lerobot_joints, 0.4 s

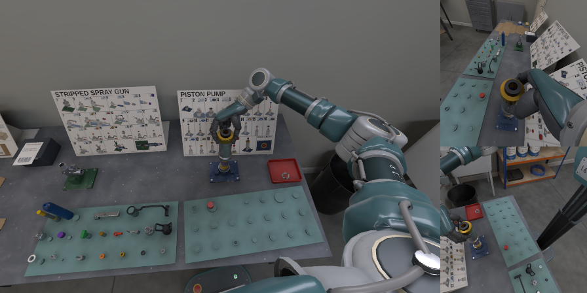R joints 56 45 -63 75 112 -78 -40, 512 -145 240, -46 17 -87, 37 93 -2, 37, tips 15 21 124, 23 73 125, 6 73 125, -10 43 56, -22 42 51. Torso joints 872. Base. Head -15 55. Camera 125 -24 782, 55 -15 -82, -26 -97 0
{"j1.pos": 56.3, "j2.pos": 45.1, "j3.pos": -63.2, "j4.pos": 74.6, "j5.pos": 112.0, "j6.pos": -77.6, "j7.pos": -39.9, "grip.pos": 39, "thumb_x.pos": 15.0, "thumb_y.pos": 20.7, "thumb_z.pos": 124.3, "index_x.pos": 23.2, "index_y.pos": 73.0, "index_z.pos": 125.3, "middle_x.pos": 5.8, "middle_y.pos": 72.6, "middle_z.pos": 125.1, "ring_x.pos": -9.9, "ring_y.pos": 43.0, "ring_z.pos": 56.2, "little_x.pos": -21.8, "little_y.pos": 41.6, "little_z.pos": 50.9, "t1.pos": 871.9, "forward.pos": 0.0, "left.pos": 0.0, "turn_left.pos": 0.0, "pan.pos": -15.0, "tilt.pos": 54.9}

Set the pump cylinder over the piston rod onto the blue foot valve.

{"j1.pos": 55.5, "j2.pos": 44.6, "j3.pos": -63.2, "j4.pos": 73.9, "j5.pos": 111.5, "j6.pos": -76.9, "j7.pos": -41.0, "grip.pos": 23, "thumb_x.pos": 21.2, "thumb_y.pos": 63.8, "thumb_z.pos": 106.1, "index_x.pos": 20.9, "index_y.pos": 49.7, "index_z.pos": 118.3, "middle_x.pos": 5.5, "middle_y.pos": 51.4, "middle_z.pos": 116.8, "ring_x.pos": -10.2, "ring_y.pos": 42.4, "ring_z.pos": 55.9, "little_x.pos": -21.4, "little_y.pos": 41.6, "little_z.pos": 50.9, "t1.pos": 872.1, "forward.pos": -0.1, "left.pos": 0.0, "turn_left.pos": 0.0, "pan.pos": -14.9, "tilt.pos": 54.9}
